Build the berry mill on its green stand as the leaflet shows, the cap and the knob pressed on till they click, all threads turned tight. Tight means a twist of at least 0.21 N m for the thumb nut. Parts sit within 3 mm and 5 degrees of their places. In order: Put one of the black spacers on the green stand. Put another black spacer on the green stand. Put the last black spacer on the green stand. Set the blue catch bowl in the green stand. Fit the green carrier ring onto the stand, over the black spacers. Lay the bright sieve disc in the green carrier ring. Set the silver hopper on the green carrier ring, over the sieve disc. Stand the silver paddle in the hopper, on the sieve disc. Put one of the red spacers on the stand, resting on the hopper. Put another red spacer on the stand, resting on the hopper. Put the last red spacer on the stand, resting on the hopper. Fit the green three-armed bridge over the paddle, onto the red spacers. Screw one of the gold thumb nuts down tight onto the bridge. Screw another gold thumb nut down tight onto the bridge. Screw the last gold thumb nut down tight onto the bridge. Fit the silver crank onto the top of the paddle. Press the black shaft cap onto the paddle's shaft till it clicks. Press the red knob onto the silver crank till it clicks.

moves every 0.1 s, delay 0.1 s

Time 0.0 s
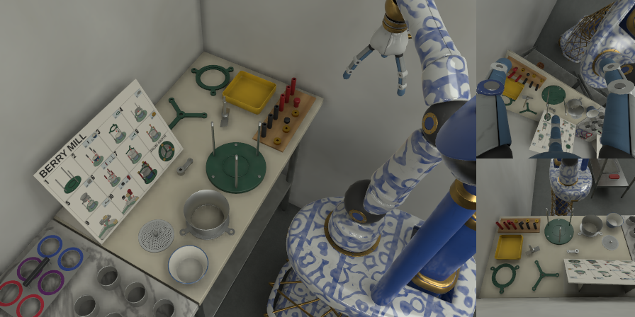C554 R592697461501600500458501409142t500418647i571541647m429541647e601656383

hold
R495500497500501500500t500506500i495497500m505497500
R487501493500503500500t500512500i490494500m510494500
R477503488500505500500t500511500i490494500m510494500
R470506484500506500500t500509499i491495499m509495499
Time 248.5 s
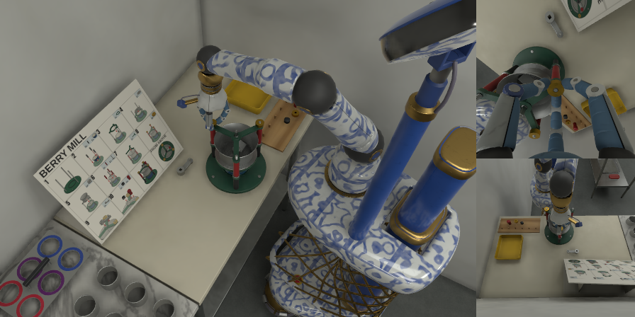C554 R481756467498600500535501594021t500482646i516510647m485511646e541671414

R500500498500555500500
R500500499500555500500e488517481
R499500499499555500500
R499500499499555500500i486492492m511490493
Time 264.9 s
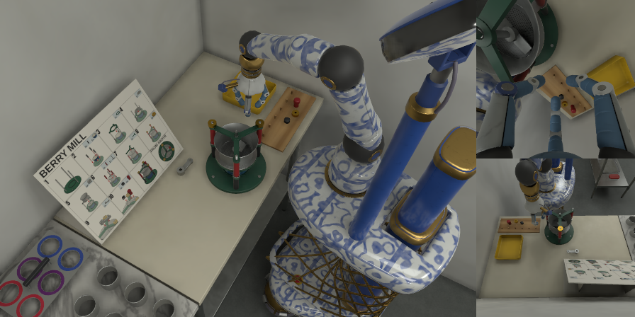C554 R515761488499600501496499600039t500472647i524514647m476514647e557660428

R529529520500463499500
R529529520501463499500
R528528519501463500500
R528525518501463500500
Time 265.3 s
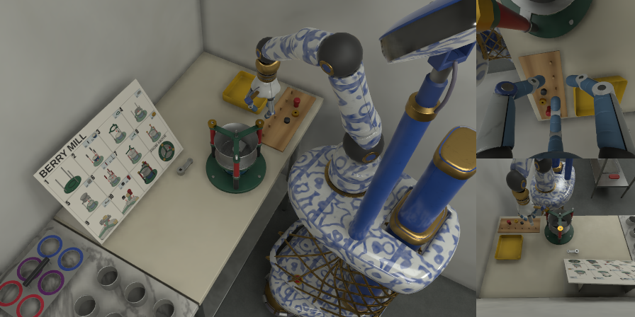C554 R526772495500600501450499587039t500472647i524514647m476514647e557660438

R527523518501463500500
R527521518500463500500
R526519517500464499500
R525517517501463499500
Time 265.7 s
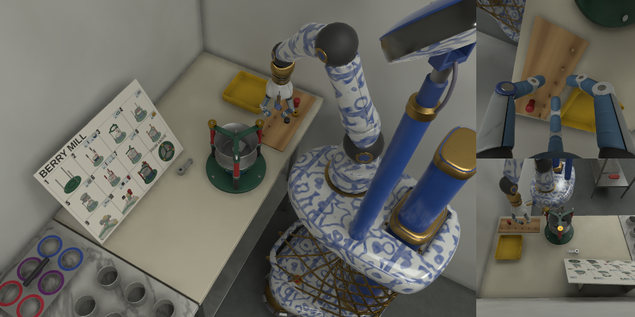C554 R538782503500600500413500548039t500472647i524514647m476514647e556661448

R524514516501463500500
R524512515500463500500e503503519
R523510515500464500500
R520508514501466500500
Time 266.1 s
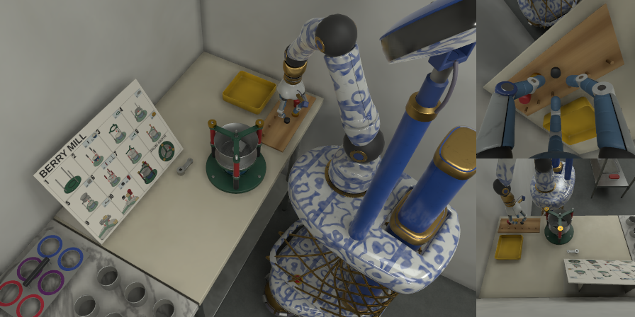C554 R548787509499600500400499496039t500472647i524514647m476514647e558663457

R518505513501469500500
R514503509500475499500
R510502506500482499500
R506501504501491500500
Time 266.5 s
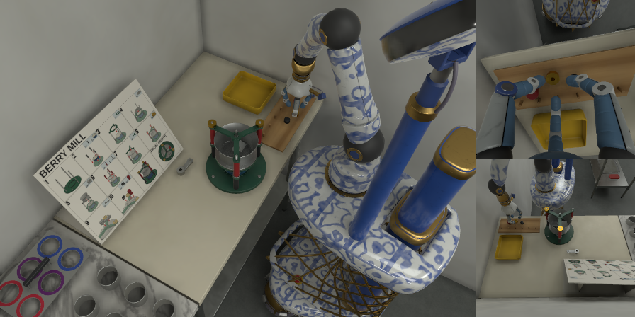C554 R555789514500600500409500458039t500472647i524514647m476514647e561663462

R502500501501497500500
R500500500
hold
R500501500
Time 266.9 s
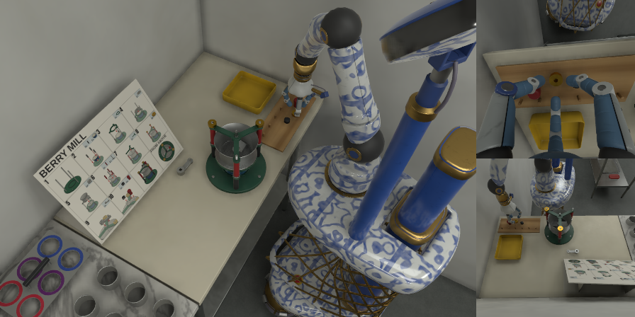C554 R555789514500600501410500457039t500472647i524514647m476514647e562663462

R499508500
R498515500
R499518500499500500500
R500515500
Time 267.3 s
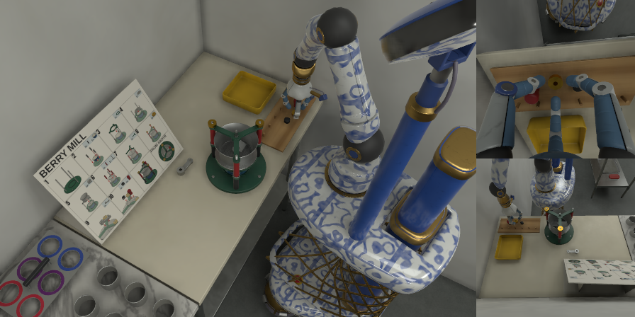C554 R554796514500600500410500457039t500472647i524514647m476514647e559666466

R500509499
hold
hold
Rt500503500i498499500m503499500
